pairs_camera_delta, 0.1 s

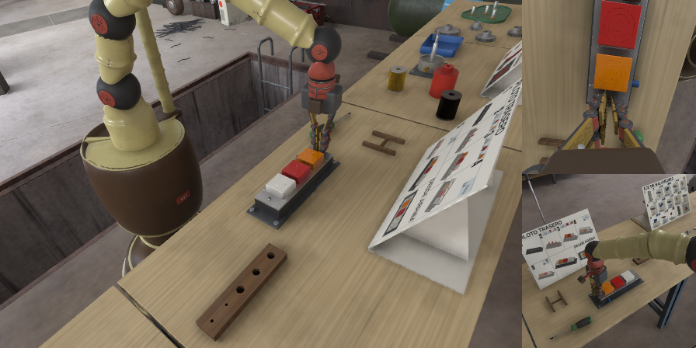R 164 -78 940, 9 76 65, -87 -26 42, 8. Base. Camera 628, -8 -76 -65

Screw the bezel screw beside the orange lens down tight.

position x=+2 y=+2 z=-1 rotation rx=+1.1 ry=+11.9 rz=+10.0 grip=-7 | base forward=+0 left=+0 turn_left=+0.0
